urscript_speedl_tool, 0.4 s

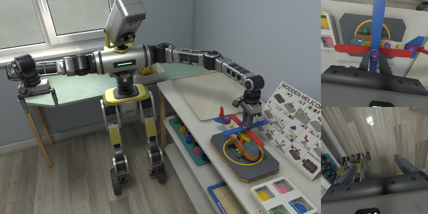R -536 578 869, 0 100 0, -96 0 -27, 110. L 369 719 893, 0 100 0, -20 0 98, 25. Base. Camera 917, -2 57 82, 100 4 0

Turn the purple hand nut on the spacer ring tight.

speedl(in_tool([0.000, 0.000, 0.000, 0.00, 0.00, 0.00]), a=5) # right
rq_move(0) # right
speedl(in_tool([0.000, 0.000, 0.000, 0.00, 0.00, 2.03]), a=5) # left
rq_move(210) # left
set_base([0.000, 0.000, 0.000])
